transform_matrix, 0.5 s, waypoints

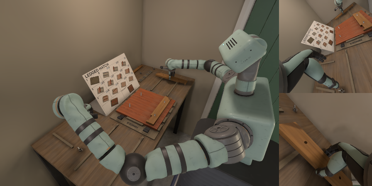R 548 -513 25, 0 0 -100, 1 -100 0, 45, tips 12 10 104, 18 67 105, 3 67 105. L 618 354 212, 0 -1 -100, -58 82 -1, 74, tips 12 4 104, 18 -82 105, 3 -83 105. Base. Camera 191 628 713, 41 -68 -60, -85 -52 1
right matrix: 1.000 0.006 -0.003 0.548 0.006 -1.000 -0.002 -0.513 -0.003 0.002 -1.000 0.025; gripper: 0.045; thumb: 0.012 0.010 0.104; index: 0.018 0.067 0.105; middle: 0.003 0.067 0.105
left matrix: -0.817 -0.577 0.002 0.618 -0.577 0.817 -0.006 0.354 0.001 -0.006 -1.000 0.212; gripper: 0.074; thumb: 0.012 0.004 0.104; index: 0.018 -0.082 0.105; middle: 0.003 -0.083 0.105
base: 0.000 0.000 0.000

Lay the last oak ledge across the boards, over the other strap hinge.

right matrix: 0.974 0.225 -0.003 0.561 0.225 -0.974 -0.004 -0.451 -0.003 0.003 -1.000 0.055; gripper: 0.030; thumb: 0.014 0.032 0.100; index: 0.017 0.053 0.103; middle: 0.003 0.059 0.103
left matrix: -0.817 -0.577 0.003 0.618 -0.577 0.817 -0.006 0.353 0.001 -0.006 -1.000 0.212
